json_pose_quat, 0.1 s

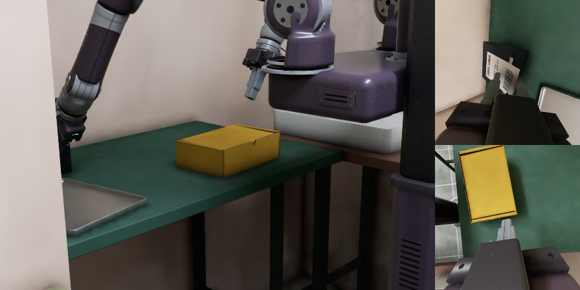R 478 -146 153, 2 47 -88, 100 6 6, 0. L 642 373 86, 71 -1 -70, -70 0 -71, 32. Base. Camera -617 1068 443, 69 -68 -26, -71 -71 -1
{"right": {"position": [0.478, -0.146, 0.153], "rotation": [0.157, -0.659, -0.711, -0.187], "gripper": 0.000}, "left": {"position": [0.642, 0.373, 0.086], "rotation": [0.268, -0.650, 0.656, -0.275], "gripper": 0.032}, "base": [0.000, 0.000, 0.000]}

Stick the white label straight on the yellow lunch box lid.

{"right": {"position": [0.478, -0.147, 0.153]}, "left": {"position": [0.642, 0.372, 0.087], "gripper": 0.014}}
